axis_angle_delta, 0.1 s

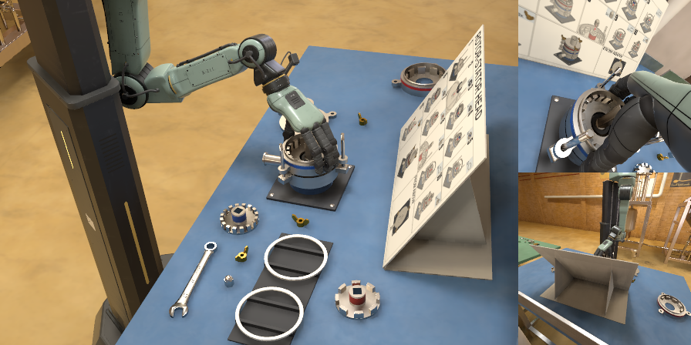R 276 -325 94, -2 -4 -100, 12 -99 4, 115, tips 20 -14 146, 27 132 144, 5 130 150, -16 124 146. Base. Camera -520 -1422 1110, 40 67 -62, 81 -57 -9

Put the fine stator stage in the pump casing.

position: 0.0 0.0 0.0; rotation: -0.73 -0.46 -0.50 0.3; gripper: 11.1; thumb: -0.4 2.8 0.3; index: -0.2 -2.5 0.6; middle: 0.0 -2.4 0.2; ring: 0.2 -0.6 0.1
base: 0.0 0.0 0.0
